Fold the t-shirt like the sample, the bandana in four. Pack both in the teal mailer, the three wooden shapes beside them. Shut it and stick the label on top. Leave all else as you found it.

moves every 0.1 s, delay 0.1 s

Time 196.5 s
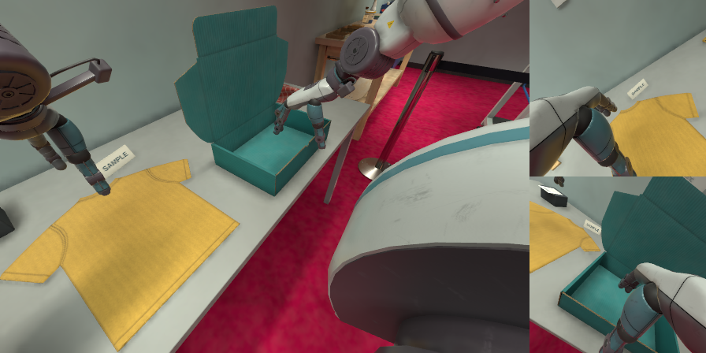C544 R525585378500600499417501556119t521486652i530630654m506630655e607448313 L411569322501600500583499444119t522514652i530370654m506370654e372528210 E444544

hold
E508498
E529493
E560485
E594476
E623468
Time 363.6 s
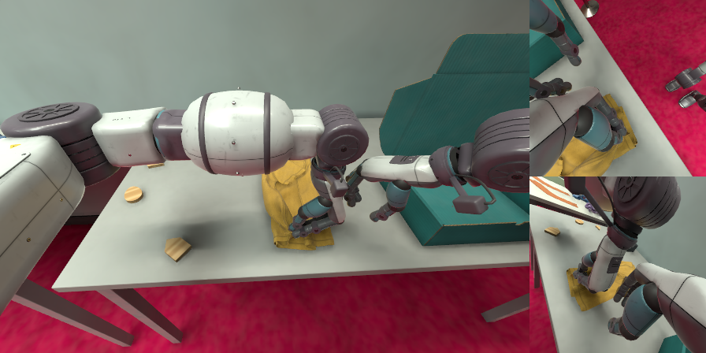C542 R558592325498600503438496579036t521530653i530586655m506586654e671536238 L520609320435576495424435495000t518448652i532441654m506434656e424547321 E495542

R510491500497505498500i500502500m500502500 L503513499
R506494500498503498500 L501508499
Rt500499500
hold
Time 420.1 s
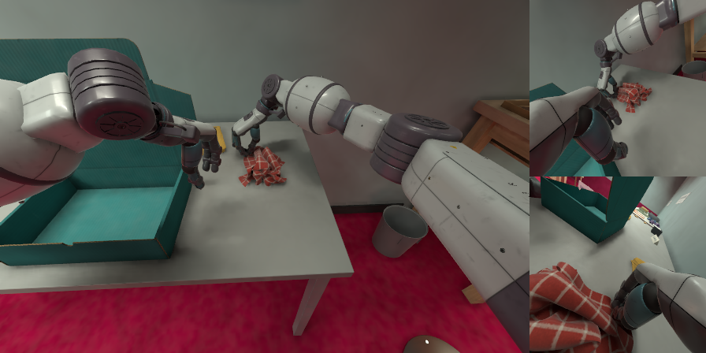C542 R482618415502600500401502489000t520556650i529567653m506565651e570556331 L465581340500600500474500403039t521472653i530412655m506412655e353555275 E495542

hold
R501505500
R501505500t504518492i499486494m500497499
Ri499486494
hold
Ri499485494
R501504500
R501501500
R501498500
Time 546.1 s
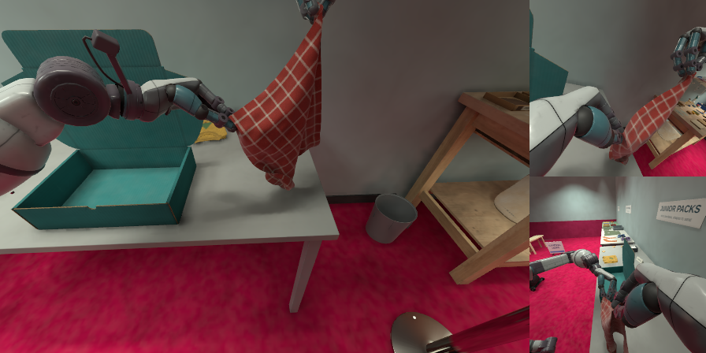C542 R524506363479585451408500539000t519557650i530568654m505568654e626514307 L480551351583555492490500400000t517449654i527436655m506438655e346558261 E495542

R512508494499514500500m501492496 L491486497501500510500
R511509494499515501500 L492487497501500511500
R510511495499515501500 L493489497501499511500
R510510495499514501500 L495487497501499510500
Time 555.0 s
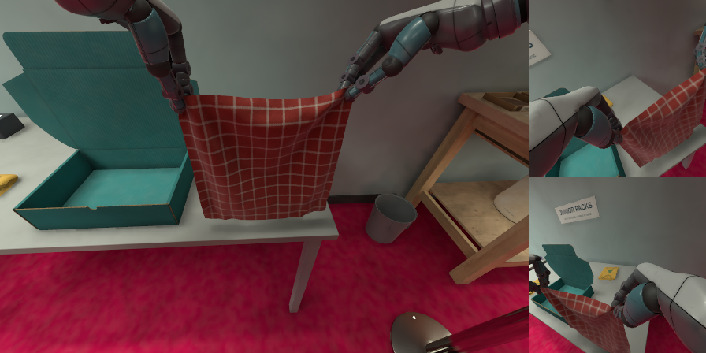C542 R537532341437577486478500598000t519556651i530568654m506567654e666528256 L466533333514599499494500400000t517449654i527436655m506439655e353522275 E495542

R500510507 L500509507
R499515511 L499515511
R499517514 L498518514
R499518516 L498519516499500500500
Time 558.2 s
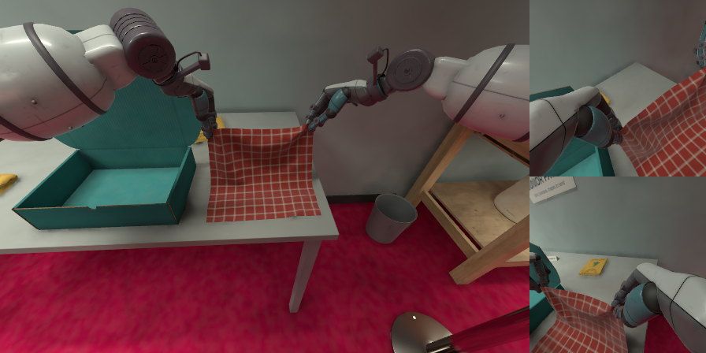C542 R534573386439577481478507597000t519556651i530568654m506567654e651536284 L462574378513599492494493400000t517449654i527436655m506439655e362543287 E495542

L500500501
hold
hold
hold
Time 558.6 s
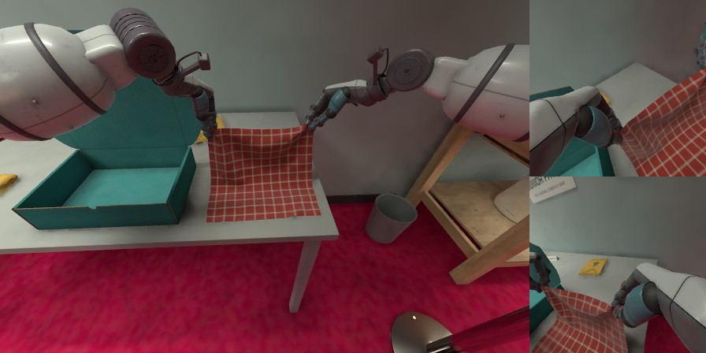C542 R534573386439577481478507597000t519556651i530568654m506567654e651536284 L462574378513599492494493400000t517449654i527436655m506439655e363543287 E495542

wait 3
R501503496501500501500 L499502496502500500500
R501507491503500501500 L499505492504500501500
R502511486506500501500 L500509487506500502500
R502512482507500502500 L500511484507500502500
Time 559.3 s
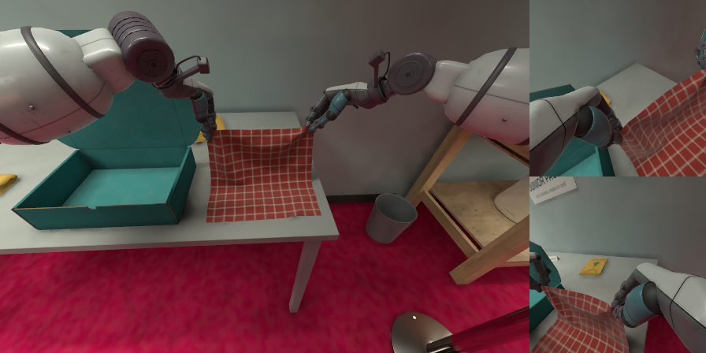C542 R534575383438577483478504597000t519556651i530568654m506567654e653537281 L462575376513599496494497400000t517449654i527436655m506439655e360544285 E495542

R503513481508500502500 L500514482507500502500e487505485
R502514481508500502500 L500514481507500502500
R502514481508500502500 L500513481508500501500
R502515481507501501500 L500514481508500501500
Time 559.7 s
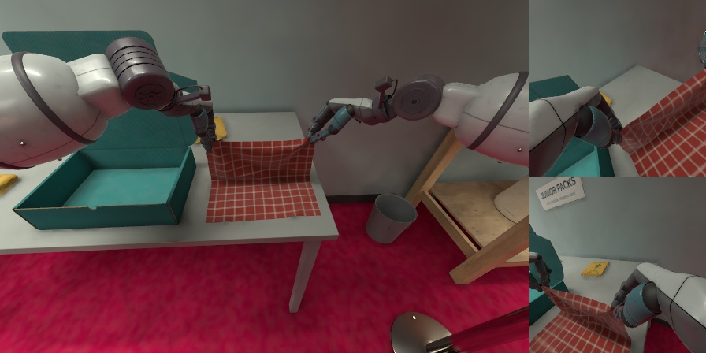C542 R535581376436577492478492597000t519556651i530568654m506567654e658540273 L462581369510599507494508400000t517449654i527436655m506439655e355548279 E495542

R502514481507501501500 L499515481507500500500
R501513481508500501500 L500514481507500500500
R502514482508500501500 L500515481507500500500
R502514482507500500500 L501514481508500500500
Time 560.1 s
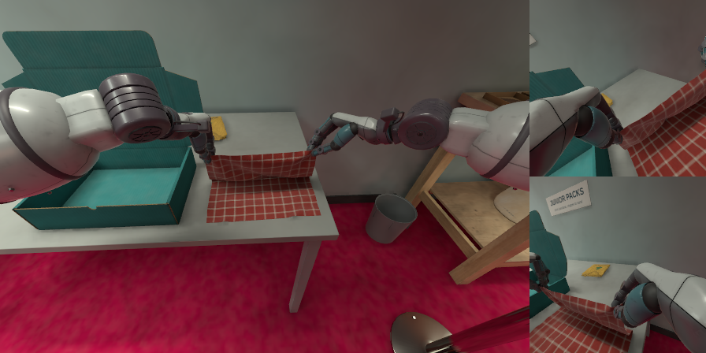C542 R535586369435576501479480596000t519556651i530568654m506567654e662543265 L462587362510598518494519402000t517449654i527437655m506439655e351552272 E495542

R502515482507500500500 L500515481508500499500e490509483
R502514482507500501500 L500515481507500499500
R502514483507500501500 L500515481507500500500
R502515483507501500500 L501517482507500500500
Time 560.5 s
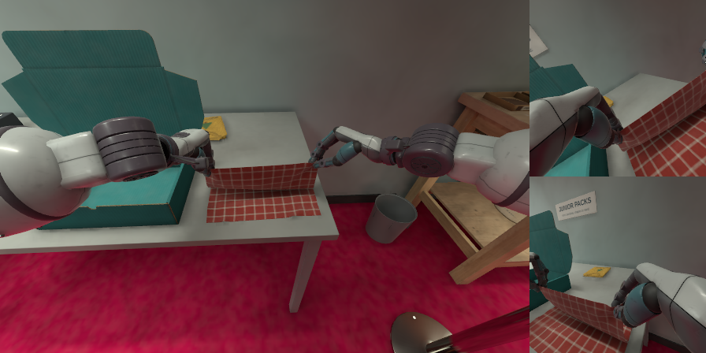C542 R536591362435576508479472594000t519556651i529568654m506567654e665545259 L461591355510596527495528404000t517449654i527437655m506439655e348555267 E495542

R501517483507501500500 L501517483507500500500
R501517484507500500500 L501518484507500499500
R502517485507500500500 L501518484507500499500
R501517485507501500500 L500518484507500500500
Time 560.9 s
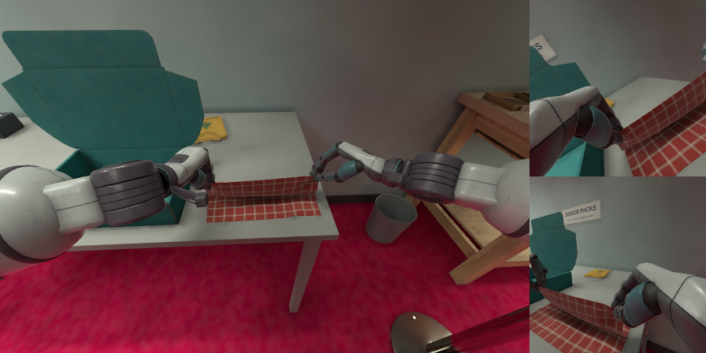C542 R537598355435574517480462590000t519556651i529568654m506567654e667550251 L462599348511592538495539408000t517449654i527437655m506439655e346563260 E495542

R501517485507501500500e503510487 L500518484506500500500e496511486
R501517486507501500500 L501518485506500500500
R501517486507501499500 L501518486506500499500
R501519487507501499500 L500519486506500499500
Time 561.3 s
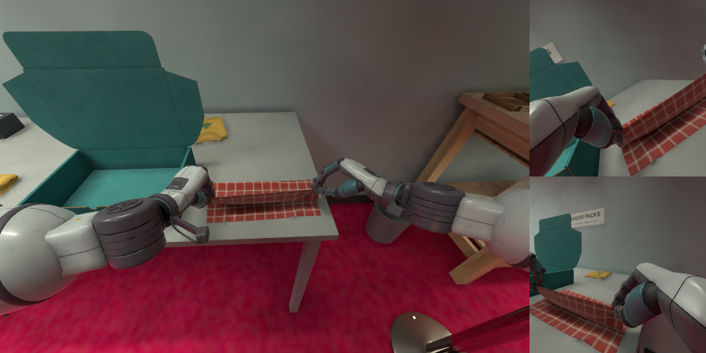C542 R537605350435572524481454587000t519556651i529567654m506567654e668554247 L462606343511588545495546411000t517449654i527437655m506439655e345567256 E495542

R501514490506501499500 L500516489505500500500
R500510492504501499500 L500512492504500500500
R500505496 L500506496
hold
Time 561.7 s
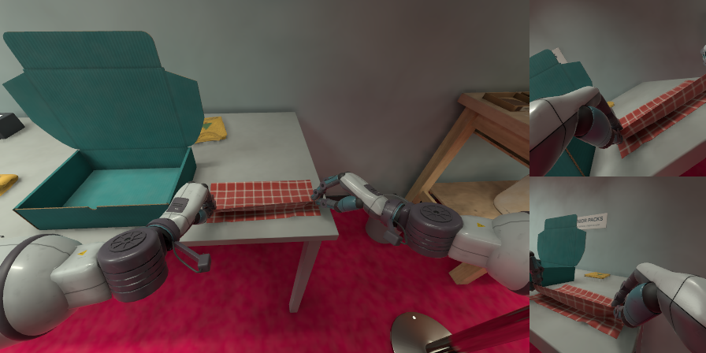C542 R538611345437571531481447583000t519556651i529567654m506567654e668559243 L462612338512585552495553415000t518449654i527437655m506439655e344573250 E495542

hold
hold
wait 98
R500497503 L499496503
R500493507499500499500 L499492507499500500500
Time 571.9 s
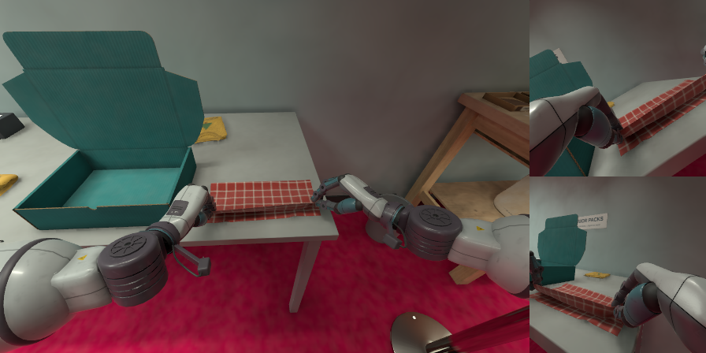C542 R538611345437571531481447583000t519556651i529567654m506567654e668559243 L462612338512585552495553415000t518449654i527437655m506439655e344573251 E495542

R500489512497500498500 L499488511497500500500e500488509
R499486515496501498500 L499486513496500501500
R499485516496501498500 L499484514496500501500
R499485516497501498500 L499484514496500500500
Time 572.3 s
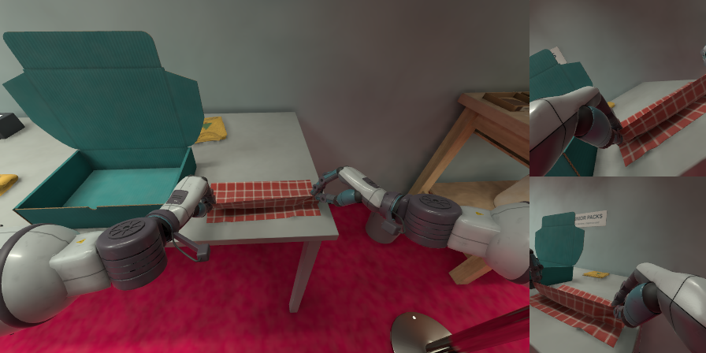C542 R537607350439574529481451585000t519556651i529568654m506567654e668556248 L462607342511587549495549413000t518449654i527437655m506439655e345569255 E495542

R499484516497500498500 L498484514496500500500
R499485516497500498500 L498484515496500500500
R499485516496501498500 L498485516496500500500
R499486517496501499500 L499485516496500500500e501486511
